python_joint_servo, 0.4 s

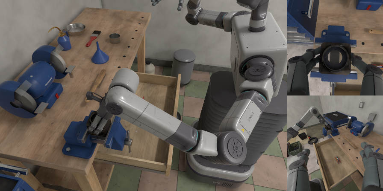R joints 82 41 -22 131 91 -80 110, 515 -66 537, 39 81 -43, 89 -45 -3, 126, tips 0 -75 146, 12 74 147, -12 74 147. L joints 74 66 -29 79 -112 90 -88, 685 521 319, 50 0 -86, 1 -100 0, 65, tips 0 42 145, 12 -40 146, -12 -40 147. Torso joints 166. Camera 426 938 918, 14 -69 -71, -98 -20 0
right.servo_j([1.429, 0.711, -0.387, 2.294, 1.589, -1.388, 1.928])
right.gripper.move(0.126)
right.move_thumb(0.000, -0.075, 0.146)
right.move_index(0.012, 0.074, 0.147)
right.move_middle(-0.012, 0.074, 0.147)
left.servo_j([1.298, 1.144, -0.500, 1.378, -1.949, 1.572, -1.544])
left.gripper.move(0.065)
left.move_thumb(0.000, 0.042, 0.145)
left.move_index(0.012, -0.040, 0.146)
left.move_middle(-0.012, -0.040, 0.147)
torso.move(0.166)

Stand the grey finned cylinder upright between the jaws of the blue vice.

right.servo_j([1.427, 0.712, -0.386, 2.296, 1.589, -1.387, 1.927])
left.servo_j([1.274, 1.153, -0.499, 1.388, -1.941, 1.553, -1.539])
left.gripper.move(0.051)
left.move_thumb(0.000, 0.007, 0.135)
left.move_index(0.012, -0.011, 0.140)
left.move_middle(-0.012, -0.011, 0.140)
